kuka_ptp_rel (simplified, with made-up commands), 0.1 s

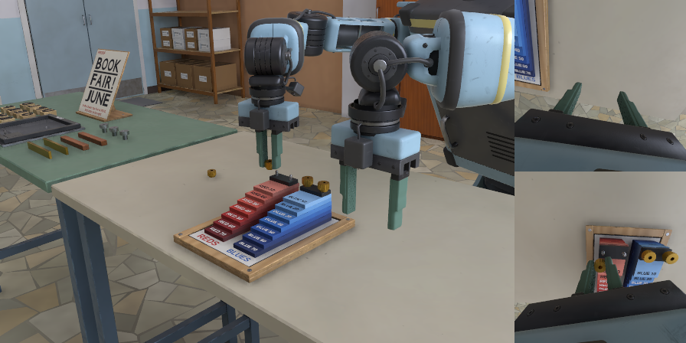R joints 121 7 -99 61 -81 87 -162, 597 -34 110, 0 -1 -100, -58 81 -1, 19. L joints 124 42 -98 74 97 -90 52, 600 311 136, 0 -1 -100, -33 94 -1, 66. Torso joints 424. Base. Camera 994 852 434, -36 -87 -33, -92 40 -5

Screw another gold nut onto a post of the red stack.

R: PTP_REL {A1 -0.04, A2 -0.25, A3 0.03, A4 -0.20, A5 -0.03, A6 0.03, A7 -0.68}
R: GRIP(0.0)
